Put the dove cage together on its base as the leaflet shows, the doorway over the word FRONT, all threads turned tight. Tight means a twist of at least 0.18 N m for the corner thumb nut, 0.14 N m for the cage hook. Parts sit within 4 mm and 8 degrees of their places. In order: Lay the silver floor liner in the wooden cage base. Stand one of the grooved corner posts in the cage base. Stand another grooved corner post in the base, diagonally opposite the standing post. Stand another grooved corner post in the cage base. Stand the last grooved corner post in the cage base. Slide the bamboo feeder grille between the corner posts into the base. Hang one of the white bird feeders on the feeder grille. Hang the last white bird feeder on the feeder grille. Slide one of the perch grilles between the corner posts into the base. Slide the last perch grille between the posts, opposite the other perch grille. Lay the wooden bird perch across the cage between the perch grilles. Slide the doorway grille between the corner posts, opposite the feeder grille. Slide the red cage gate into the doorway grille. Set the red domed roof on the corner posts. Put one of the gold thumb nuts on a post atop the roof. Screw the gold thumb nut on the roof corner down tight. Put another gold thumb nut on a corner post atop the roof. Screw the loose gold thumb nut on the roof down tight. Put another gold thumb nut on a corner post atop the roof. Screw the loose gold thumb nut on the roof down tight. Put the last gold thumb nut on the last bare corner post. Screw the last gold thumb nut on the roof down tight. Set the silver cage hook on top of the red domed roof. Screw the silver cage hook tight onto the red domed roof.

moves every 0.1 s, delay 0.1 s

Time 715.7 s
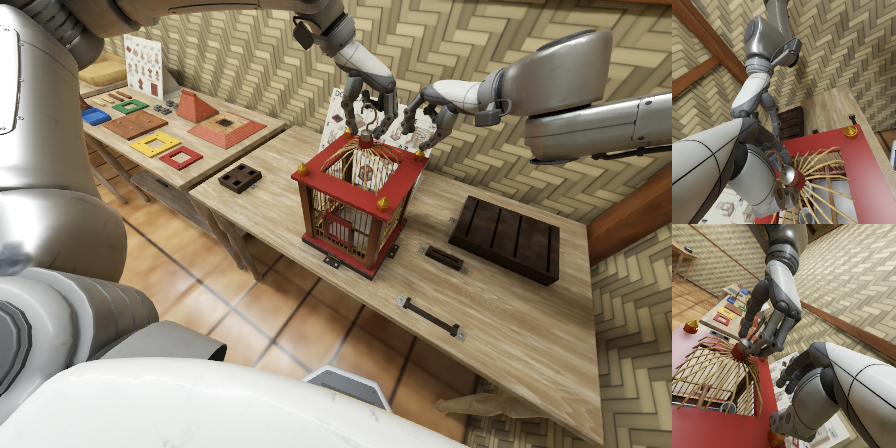C550 R543564359482594529450466580033t514526634i526575635m507575635r489544571e627499265 L516559358499600500400499501030t515473634i525426635m507426635r489457570e409509331

L500499498501457499500e500481490
L501499498501455499500
L501499498501454500500
L501500498501453500500
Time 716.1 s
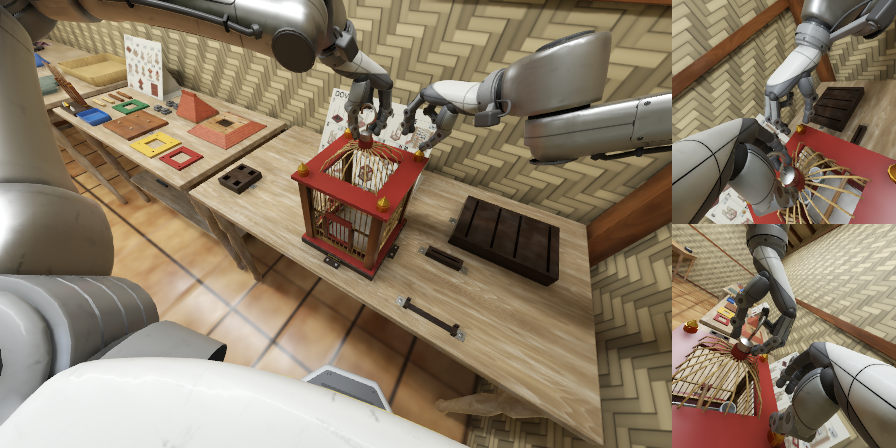C550 R544564359482594529450466580033t514526634i526575635m507575635r489544571e627500265 L516559357500600499421499439030t515472634i525426635m507426635r489457571e408501326

L501499498501456500500
L501499499502462501500e534483504
L500499499501474501500
L500498499501488501500
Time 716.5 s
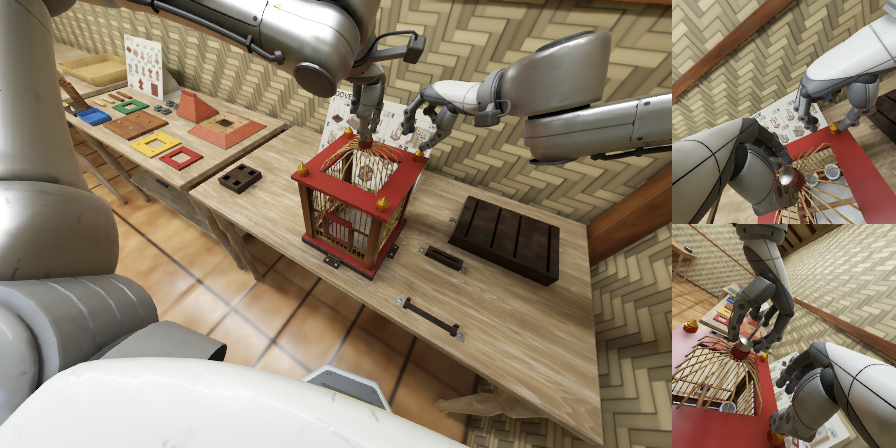C550 R544564359482594529450466580033t514526634i526575635m507575635r489544571e626500265 L516560357501600499473499404030t515472634i525426635m507426635r489457571e419495328

L499499499
hold
hold
L500499499500501500500t500497500i500502501m500504500
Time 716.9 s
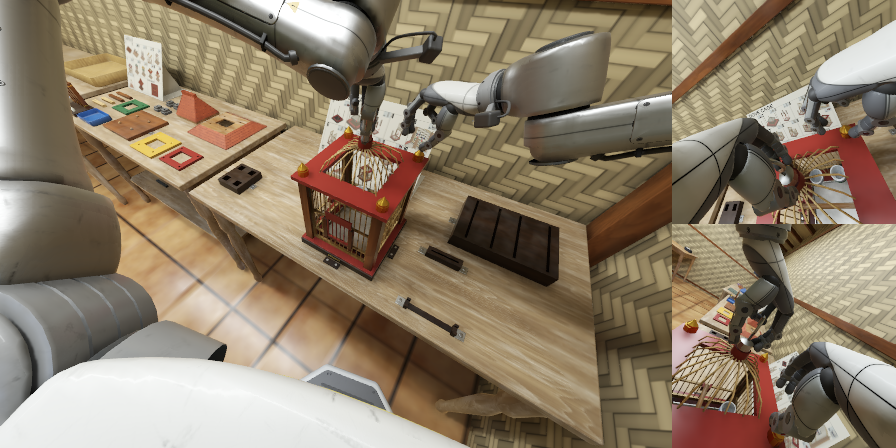C550 R544564359482594529450466580033t514526634i526575635m507575635r489544571e626500265 L516560357500600500484500401030t515472634i525426635m507426635r489457571e422493328

L500499499500502500500t501494500i500505501m500507500
L499499499500504500500t501491500i500508500m500510500
L499499499500506500500t501496500m500506500
L499499498500511500500t500500499i500502500m500502499
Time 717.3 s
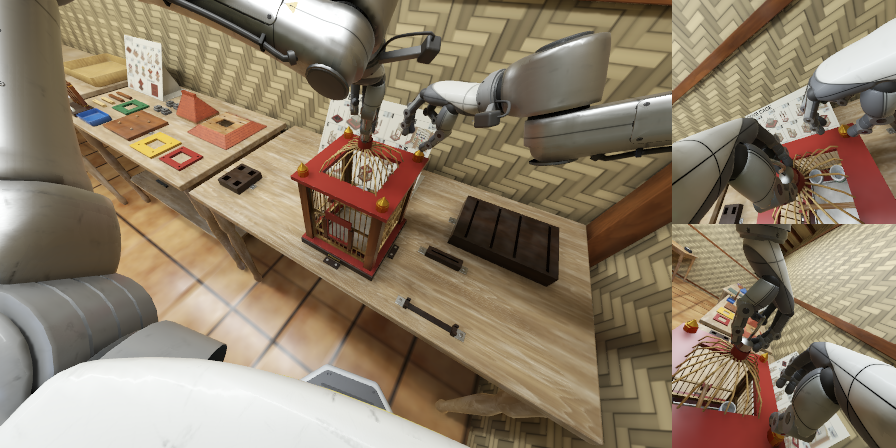C550 R543564359482594529450466580033t514526634i526575635m507575635r489544571e626500265 L516559357500600500481500402020t516467634i525431636m507431636r489457571e421494328

L499500498500518500500t501488496i499506498m500507496r500500499
L499500498500531500500t502476492i498512496m499512494r500500497
L499499498500542500500t503468487i497517494m499517492e471515496
L499499499500546499500t503470487r500500497
